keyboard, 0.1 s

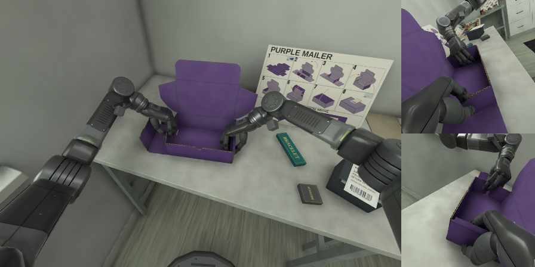R 113 524 382, -9 95 -29, -98 -4 19, 7, tips 13 34 123, 23 56 125, 4 58 124, -12 59 119, -28 58 109. L -129 499 437, 15 97 -21, -99 14 -7, 0, tips 16 -43 124, 25 -55 127, 7 -54 124, -10 -43 55, -22 -42 51. Base. Head 3 44. Camera 544, 0 75 67, 100 0 0

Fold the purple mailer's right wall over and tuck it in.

R> x7
